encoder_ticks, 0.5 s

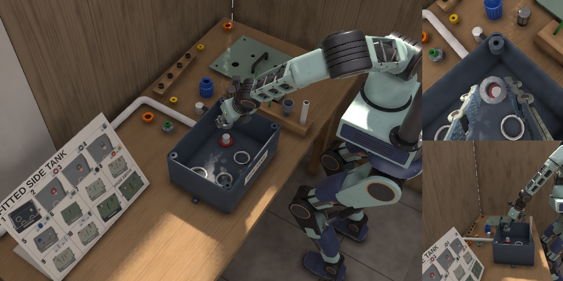R joints -82 55 -46 119 35 14 47, 446 219 132, 42 -23 -88, -47 -88 0, 44. Torso joints 338. Base. Camera -113 1114 1324, 36 -52 -78, -82 -57 -1
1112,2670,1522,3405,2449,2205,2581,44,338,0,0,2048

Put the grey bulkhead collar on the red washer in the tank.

1165,2732,1596,3377,2475,2148,2584,34,338,0,0,2048
